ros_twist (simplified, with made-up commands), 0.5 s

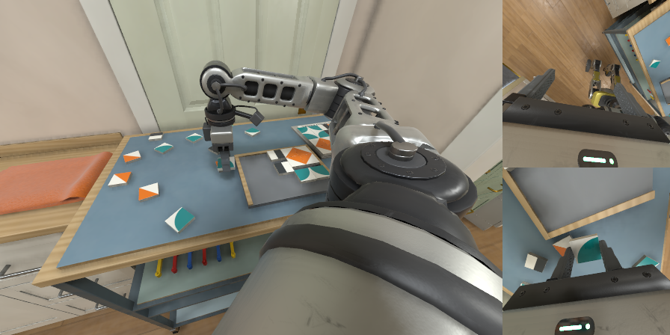R 364 -325 73, 0 0 -100, -68 74 0, 47. L 344 299 418, 0 0 -100, 0 -100 0, 110. Base. Head -54 41. Camera 90 -68 369, 44 -61 -66, -81 -59 0

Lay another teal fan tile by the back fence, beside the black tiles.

right_twist: {linear: {x: -0.107, y: -0.182, z: -0.005}, angular: {x: 0.00, y: 0.01, z: 0.25}}
right_gripper: {position: 0.037}
left_twist: {linear: {x: 0.000, y: 0.000, z: 0.000}, angular: {x: 0.00, y: 0.00, z: 0.00}}
left_gripper: {position: 0.110}
cmd_vel: {linear: {x: 0.000, y: 0.000}, angular: {z: 0.000}}
head: {pan: 0.00, tilt: 0.00}
